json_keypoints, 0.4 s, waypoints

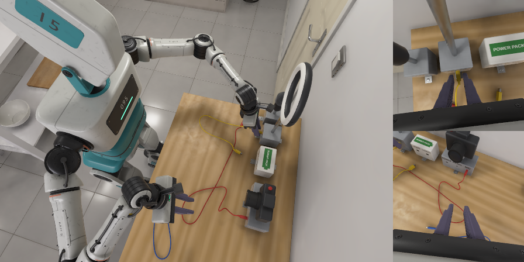R 441 -239 1035, 45 12 -88, 26 -97 0, 28. L 638 180 912, 37 0 -93, -1 -100 0, 24. Base. Camera 514 -341 1827, -14 43 -89, 96 27 -2
{"right": {"points": [387.0, -254.0, 1140.7, 435.2, -215.6, 1034.9, 447.6, -262.4, 1034.6]}, "left": {"points": [593.7, 179.9, 1023.5, 638.1, 157.7, 912.0, 638.4, 202.0, 912.1]}, "base": [0.0, 0.0, 0.000]}

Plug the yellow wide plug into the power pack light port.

{"right": {"points": [391.3, -232.3, 1129.8, 441.3, -176.9, 1032.8, 448.4, -223.6, 1021.9]}, "left": {"points": [587.6, 161.1, 1060.4, 622.8, 136.7, 946.2, 625.6, 180.9, 946.2]}, "base": [-0.1, 0.0, 0.000]}
